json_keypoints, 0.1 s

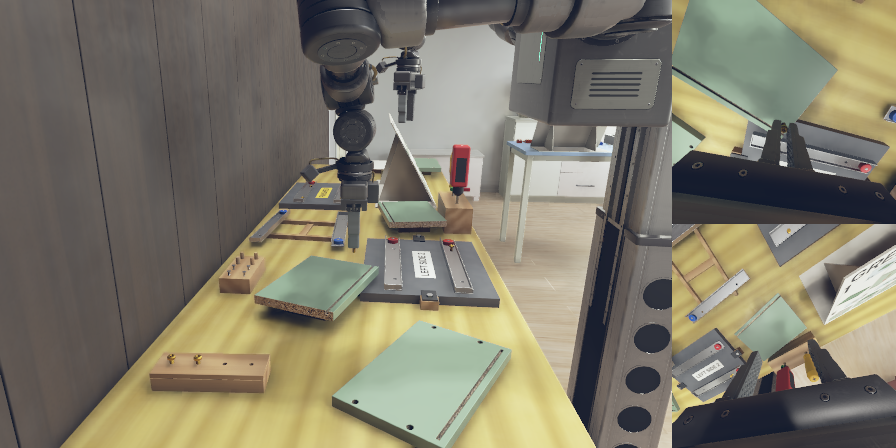R 366 -372 290, 0 0 -100, -25 -97 0, 64. L 445 126 98, 0 0 -100, 11 -99 0, 10. Base. Camera 335 978 396, 16 -94 -30, -99 -17 0
{"right": {"points": [365.8, -372.2, 410.0, 376.6, -331.7, 290.0, 355.2, -413.3, 290.1]}, "left": {"points": [444.3, 126.3, 218.1, 446.4, 111.7, 98.1, 443.0, 141.1, 98.1]}, "base": [0.0, 0.0, 0.000]}

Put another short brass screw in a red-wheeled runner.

{"right": {"points": [365.5, -372.3, 409.9, 376.5, -331.8, 289.9, 355.1, -413.4, 290.0]}, "left": {"points": [420.3, 64.9, 217.7, 422.3, 51.2, 97.7, 418.3, 77.6, 97.6]}, "base": [0.1, 0.0, 0.000]}
